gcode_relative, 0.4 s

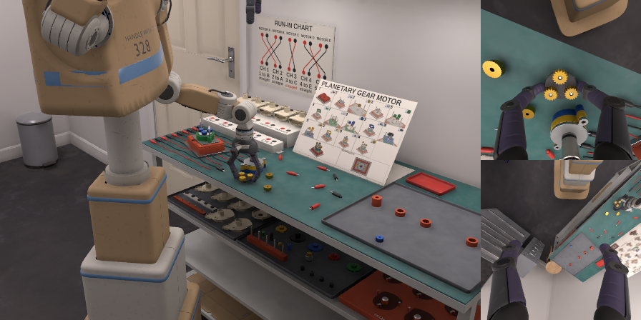R 385 -140 639, 0 0 -100, 0 100 0, 126, tips 0 -74 146, 0 74 147. L 300 324 18, 0 1 -100, -95 30 0, 50, tips 0 33 146, 0 -33 147. Base. Camera 520 -1330 809, -13 91 -40, 99 14 -1

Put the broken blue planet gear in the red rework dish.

T2 G91 G1 X0.3 Y0.8 Z35.2 A0.0 B0.0 C0.0 S66.3
T2 M100 (thumb) 0.0 7.5 0.1
T2 M100 (index) 0.0 -7.4 0.1
